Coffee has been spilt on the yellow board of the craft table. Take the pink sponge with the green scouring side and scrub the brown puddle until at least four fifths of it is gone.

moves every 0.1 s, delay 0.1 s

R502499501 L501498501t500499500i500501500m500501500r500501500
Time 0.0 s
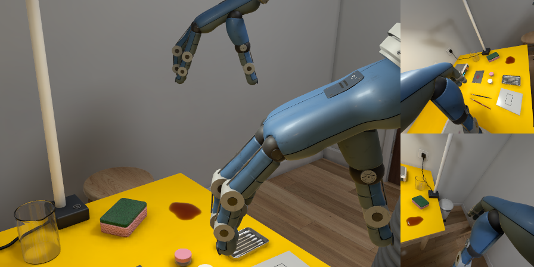C521 R514559506500600500401500513154t526483696i537667699m507668700r478668694e603418566 L537572357500600500599500487154t526517696i537333698m507332700r478331694e610407368

L496499507t500491502i500509501m500509500r500509500
L488501517500502500500t500489502i500512501m500512500r500512500
R501498501 L477504530t500484501i500514501m500512500r500512500
L466506542500503500500t500488500i500512500m500512500r500512500
L459507550500504501500t500490500i500512500m500512500r500512500
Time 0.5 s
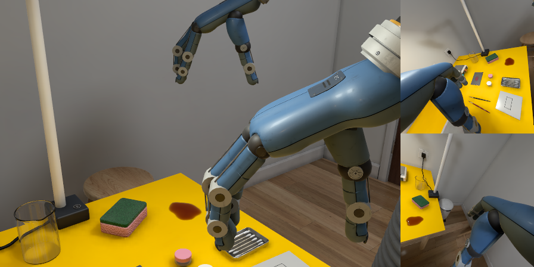C521 R514559506500600500401500513154t526483696i537667699m507668700r478668694e603418566 L531573363501600500599499485126t527500698i537350700m507347700r478346694e605408372

L455507554500504501500t500489500i500511500m500512500r500512500
L456507554500504501500t500488500i500512500m500512500r500512500
L455507554500503502500t500490500i500511500m500512500r500512500
L455507554500503502500t500491500i500511500m500512500r500512500
L455507555500503502500t500491500i500505500m500505500r500505500
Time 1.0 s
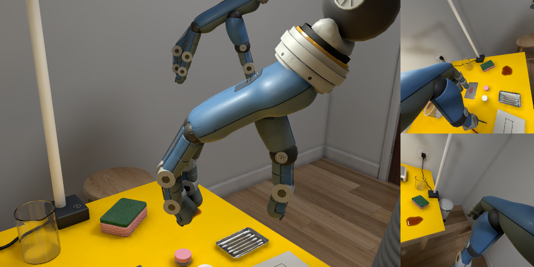C521 R514559506500600500401500513154t526483696i537667699m507668700r478668694e603418566 L513577383502600500598498481093t527486698i537368700m507366700r478366694e593414385

L454507555500504502500i500504500m500505500r500505500
L454507555501504502500t500498500m500503500e471527527
L454508555501504502500t500502500i500501500m500501500e471529525
L455508555501503503500t500492499i500506499m500503499e472531522
L455509554501503503500t500498500i500501500m500501500e473533518
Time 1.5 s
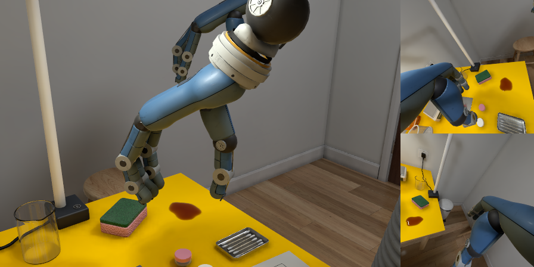C521 R514559506500600500401500513154t526483696i537667699m507668700r478668694e603418565 L494581405502600500597498476082t527480698i537372700m507371699r478371694e583422394

L455510554500503503500t500491500i500505500m500504500
L455514552500504503500t500503500i500497500m500500501
L456518552i500498500
L458524549501503503500
L461531546502503503500m500499500
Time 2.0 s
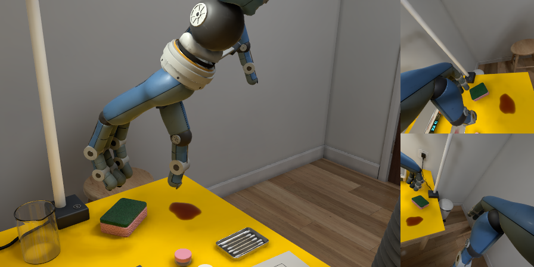C521 R514559506500600500401500513154t526483696i537667699m507668700r478668694e603418565 L476588425502600499596498472080t527478698i537372700m507372700r478371694e574435398

L467534538502503503500
L475533529501503503500
L484524518501503503500
L492513510
hold
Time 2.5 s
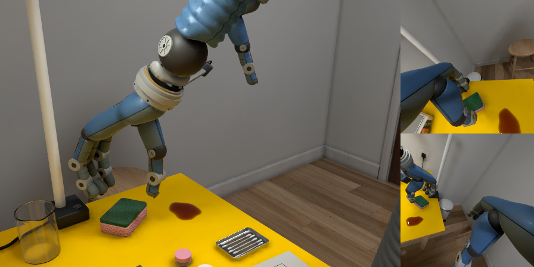C521 R514559506500600500401500513154t526483696i537667699m507668700r478668694e603418565 L466600437502600499595498468081t527478698i537372700m507372700r478371694e567452398

L500499500
hold
hold
L501507502
L500516503
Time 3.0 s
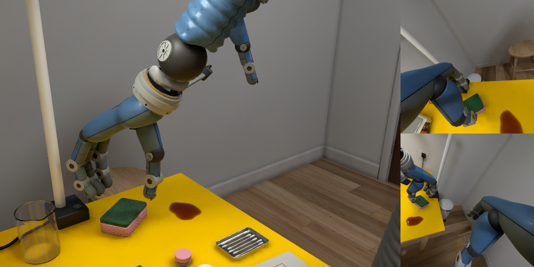C521 R514559506500600500401500513154t526483696i537667699m507668700r478668694e603418565 L465600436500600500595500467081t527479698i537372700m507372700r478371694e566452400

L500527503
L500533503
L501531502
L501524502
L502514501
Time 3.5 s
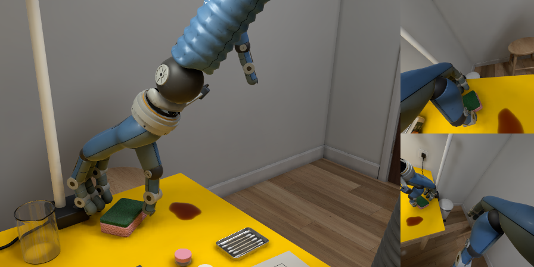C521 R514559506500600500401500513154t526483696i537667699m507668700r478668694e603418565 L465612437501600500595499467081t527479698i537372700m507372700r478371694e563462403

hold
hold
hold
Lm499498500
Lm499497500
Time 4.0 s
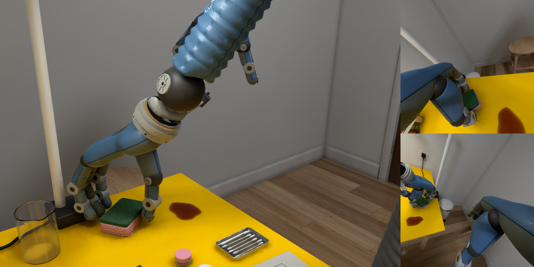C521 R514559506500600500401500513154t526483696i537667699m507668700r478668694e603418565 L464613437499600500594501467079t527479698i537372700m508374699r478371694e563463406

Lt500491500i500508500m499507500r500508500
Lt500488500i500512500m499511500r500512500
Lt500488500i500512500m500511500r500512500
Lt500490500i500510500m500510500r500511500
Lt500493500i500505500m500504500r500505500
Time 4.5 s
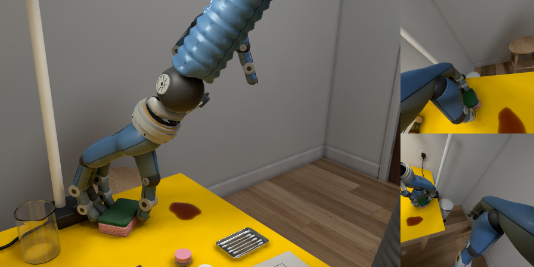C521 R514559506500600500401500513154t526483696i537667699m507668700r478668694e603418565 L464614436499600500595501467057t527467698i537384700m507385699r478384694e563463405

Lt500497500i500505500m500504500r500504500
Lt500501500i500502500m500501500r500503500
Lt500496499i500504499m500502500r500506500
Lt500491499i500506499m500503500r500506500
Lt500488498i500507499m500504499
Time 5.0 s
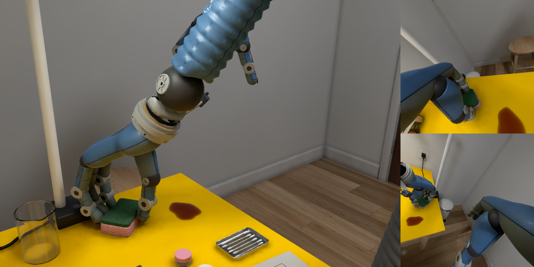C521 R514559506500600500401500513154t526483696i537667699m507668700r478668694e603418565 L464614437500600500595500468052t527466698i537388700m507388700r478391694e563463405

L505493503
L505482503t500491498i500506499m500504499r500503500
L513473509
L525469519500500500500i500505499
L541475531t500494499
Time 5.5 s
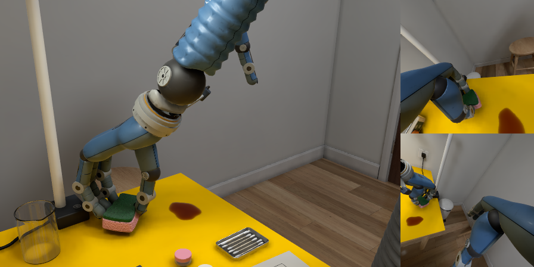C521 R514559506500600500401500513154t526483696i537667699m507668700r478668694e603418566 L466608438499600501595501468043t527460697i537391699m507391699r478394694e564456408

L553487538t500495500r500502499
L556497539t500497500i500502500
L551503534t499498500
L539505525r500502500
R501499499 L525503516t499498500
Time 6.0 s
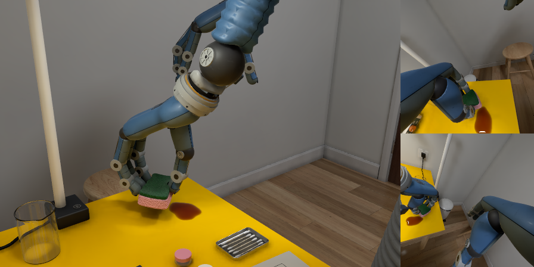C521 R514559507500600500401500513154t526483696i537667699m507668700r478668694e603418565 L484605451498600501595502468045t527462698i537391700m507391699r478395694e571445440

Li500502500
Lt500498500m500501501
L503500502
R502499501 L502499501r500502500
Lm500502499
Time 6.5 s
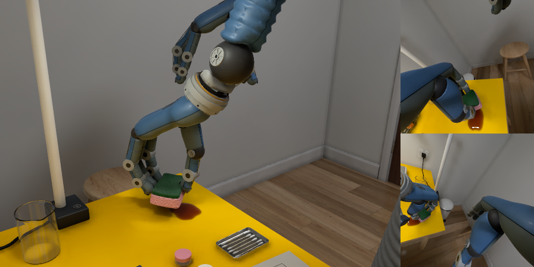C521 R514559506500600500401500513154t526483696i537667699m507668700r478668694e603418565 L487606452500600500595500468047t527464699i537391700m507391700r478396694e571445441

hold
L502498502
L503497503m500501500
L504497503
hold
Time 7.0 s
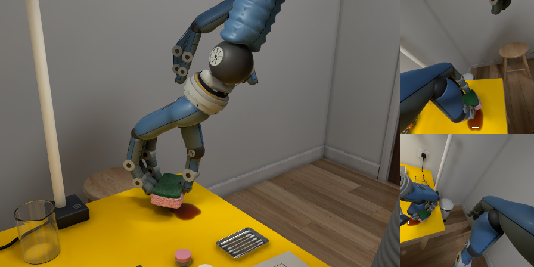C521 R514559506500600500401500513154t526483696i537667699m507668700r478668694e603418565 L487605453500600500595500468047t527464699i537391700m507392700r478397694e571444441

hold
hold
hold
L501509500
L500519500
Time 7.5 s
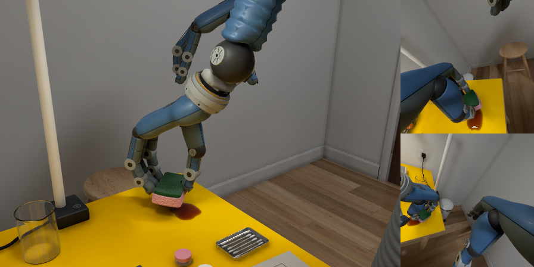C521 R514559506500600500401500513154t526483696i537667699m507668700r478668694e603418565 L487605453500600500595500468047t527464699i537391700m507392700r478397694e572444442

L500528499
L501528499
L507519497
R502498501 L515509495
L527503492
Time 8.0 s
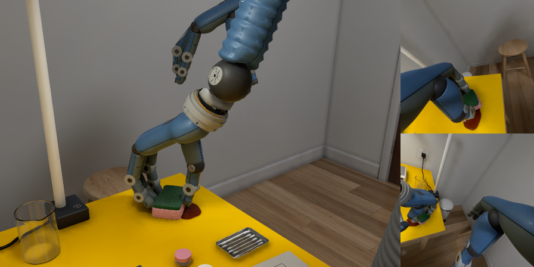C521 R514559506500600500401500513154t526483696i537667699m507668700r478668694e603418565 L488614452500600500595500468047t527464699i537391700m507391700r478396694e569452443

L536502489
L536502489
L531502491
L515502496
L499502501
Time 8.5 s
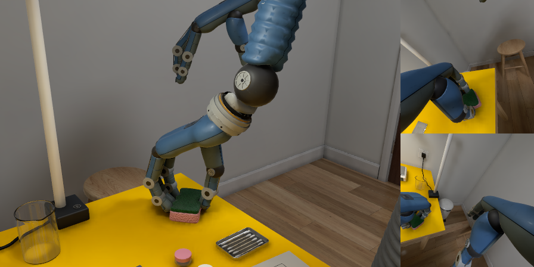C521 R514559506500600500401500513154t526483696i537667699m507668700r478668694e603418565 L498614448498600500595502468047t527464699i537391700m507391700r478396694e571450448

R501499501 L482501507
L471501510
L468499511
L473499509
L489499504
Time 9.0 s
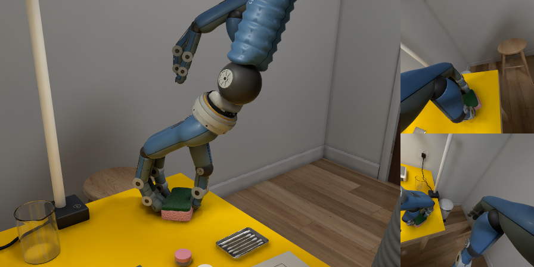C521 R514559506500600500401500513154t526483696i537667699m507668700r478668694e603418565 L490615451501600500595499467048t527466699i537392700m507392700r478397694e569451443

L505499499
L522499493
L533499489
L535500488e504499513
L530501489
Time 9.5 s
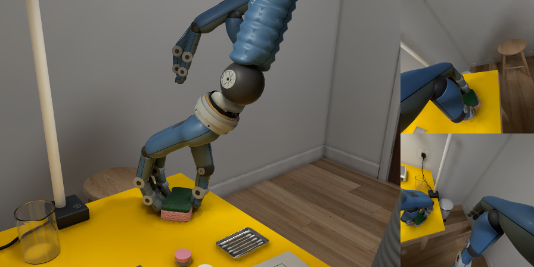C521 R514559506500600500401500513154t526483696i537667699m507668700r478668694e603418565 L495614449499600500595501468048t527465699i537391700m507391700r478397694e570450445

L515501496
L499501501
L482501508
L471501512
L468499512
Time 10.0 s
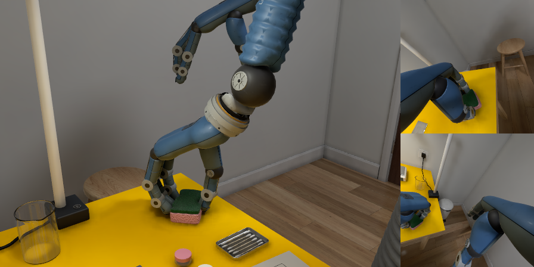C521 R514559506500600500401500513154t526483696i537667699m507668700r478668694e603418565 L494615449500600500595500468048t527466699i537392700m507392700r478397694e570451445

L472497510
L482486506
L488474502
L482466492
L471464483
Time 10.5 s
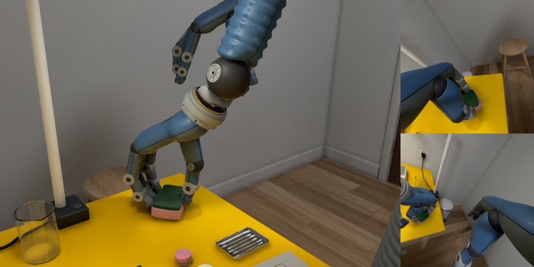C521 R514559506500600500401500513154t526483696i537667699m507668700r478668694e603418565 L486610451500600500595500468048t527466699i537391700m507392700r478397694e569448439

L459474474
L452485470e483522409
L452493469
L457496471
L469495478
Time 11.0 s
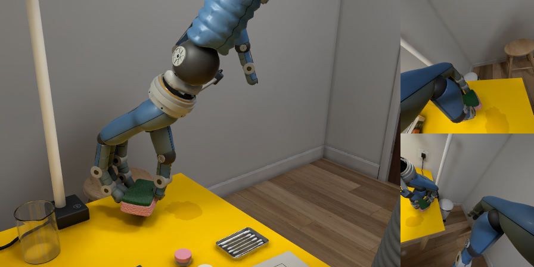C521 R514559506500600500401500513154t526483696i537667699m507668700r478668694e603418565 L469605441502600499594498467048t527465699i537391700m507392700r478397694e565453408

L483494486
hold
hold
hold
L502499502
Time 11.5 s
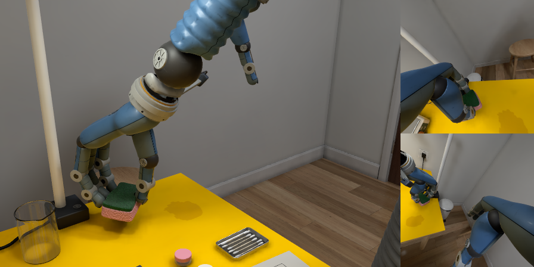C521 R514559506500600500401500513154t526483696i537667699m507668700r478668694e603418565 L464603437500600500595500468048t527465699i537391700m507392700r478397694e565456399

L503504502
L503515502
L504524502
L504529502
L504525502
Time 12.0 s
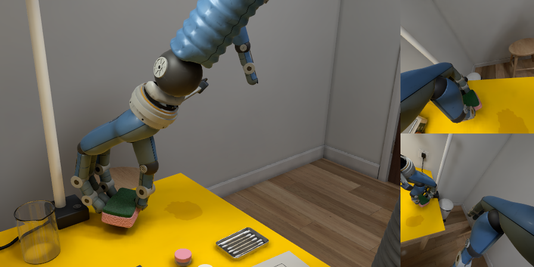C521 R514559506500600500401500513154t526483696i537667699m507668700r478668694e603418565 L464608437501600500595500467048t527465699i537391700m507392700r478397694e564459400

L502514502
L503506502
hold
hold
hold
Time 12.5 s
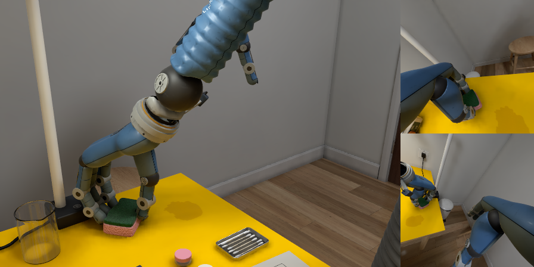C521 R514559506500600500401500513154t526483696i537667699m507668700r478668694e603418565 L464614437500600500595500468048t527465699i537391700m507392700r478397694e563463403

L503499502
L504498502t499498499i500499500m500498500r500497500
L504496502t499505499i500491500m500490500r500486500
L504494502t499510500i500485500m500484500r500479500
L503486502t500510500i500485500m500485500r500480499
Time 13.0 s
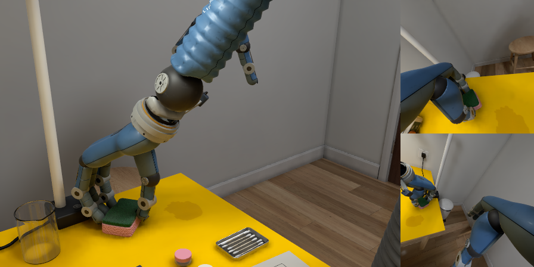C521 R514559506500600500401500513154t526483696i537667699m507668700r478668694e603418565 L464613437500600500595500468061t526470698i537383700m507383700r478384694e563463404

L503475502t500507500
L505459502r500496500
L509446502t500501500i500500499
L520440502
L531441501
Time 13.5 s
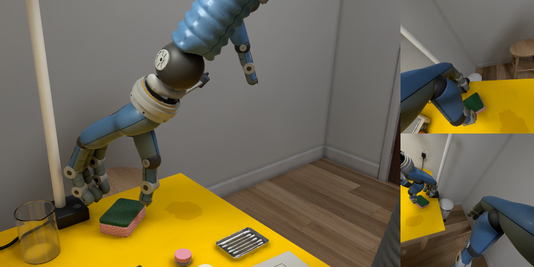C521 R514559506500600500401500513154t526483696i537667699m507668700r478668694e603418565 L465598436499600500595501468077t526477698i537374699m507373700r478373694e567450401

L538451500
L538462500
L529478501
hold
hold
